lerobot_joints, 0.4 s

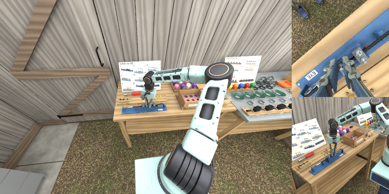R joints 43 68 71 107 -73 66 81, 509 43 79, 1 0 -100, 43 90 0, 12. Torso joints 438. Base. Camera -1 125 724, 68 -8 -73, -12 -99 0
{"j1.pos": 43.3, "j2.pos": 67.6, "j3.pos": 70.9, "j4.pos": 106.5, "j5.pos": -72.5, "j6.pos": 66.3, "j7.pos": 81.0, "grip.pos": 9, "t1.pos": 437.8, "forward.pos": 0.0, "left.pos": 0.0, "turn_left.pos": 0.0}

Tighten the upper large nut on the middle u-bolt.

{"j1.pos": 41.4, "j2.pos": 64.9, "j3.pos": 67.9, "j4.pos": 105.7, "j5.pos": -69.3, "j6.pos": 63.4, "j7.pos": 112.8, "grip.pos": 6, "t1.pos": 437.1, "forward.pos": 0.0, "left.pos": 0.0, "turn_left.pos": 0.0}
